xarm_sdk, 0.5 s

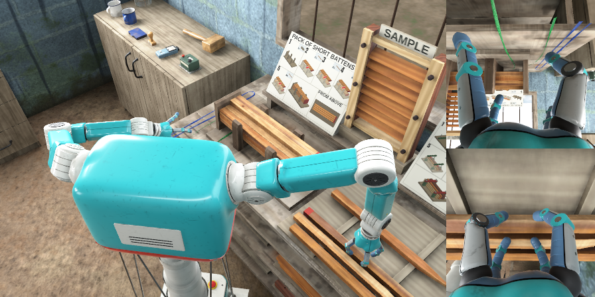R 65 -632 862, 1 1 -100, -100 -3 -1, 57, tips 0 -35 123, 35 0 123, 0 35 123, -35 0 123. L 496 95 933, 56 -53 -64, 16 82 -54, 100, tips 0 57 123, 90 0 114, 0 -57 123, -90 0 114. Base. Camera -686 -357 2093, 69 16 -71, 16 -98 -6
right.set_servo_cartesian([64.5, -631.6, 861.8, -179.6, 0.5, -88.4])
right.set_gripper_position(385)
right.move_thumb(0.0, -35.1, 123.0)
right.move_index(34.9, 0.0, 122.9)
right.move_middle(0.0, 35.4, 123.0)
right.move_ring(-34.7, 0.0, 122.7)
left.set_servo_cartesian([495.8, 95.2, 933.1, -139.5, 33.2, -166.2])
left.set_gripper_position(675)
left.move_thumb(0.0, 57.0, 122.9)
left.move_index(90.0, 0.0, 113.8)
left.move_middle(0.0, -56.6, 123.2)
left.move_ring(-89.6, 0.0, 114.2)
base.move(0.0, 0.0, 0.0)

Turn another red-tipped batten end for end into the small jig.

right.set_servo_cartesian([69.5, -635.8, 845.6, -179.7, 0.6, -88.3])
right.set_gripper_position(387)
right.move_thumb(0.0, -35.2, 122.7)
right.move_index(34.4, 0.0, 122.9)
right.move_middle(0.0, 35.5, 123.0)
right.move_ring(-35.2, 0.0, 122.6)
left.set_servo_cartesian([495.7, 94.7, 933.2, -139.5, 33.2, -166.2])
left.set_gripper_position(673)
left.move_thumb(0.0, 56.5, 122.7)
left.move_index(94.0, 0.0, 110.2)
left.move_middle(0.0, -56.3, 123.0)
left.move_ring(-93.2, 0.0, 111.3)
base.move(0.0, -0.3, 0.0)
